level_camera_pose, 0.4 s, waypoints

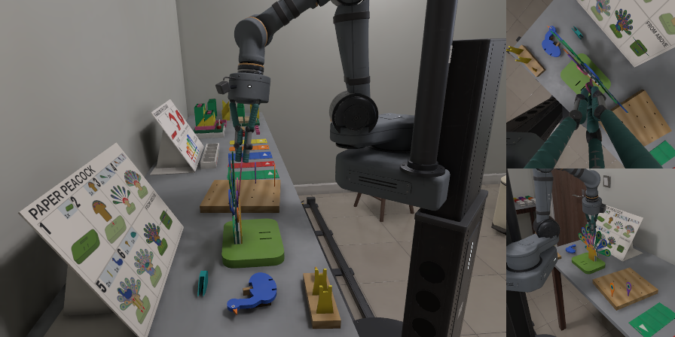R -35 247 821, -13 97 -20, -99 -13 -1, 8. Base. Camera 476, -1 32 95, 100 4 0
R491562455487597480401487499008 B500500500

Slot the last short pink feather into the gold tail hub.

R491563455487597480401487499005
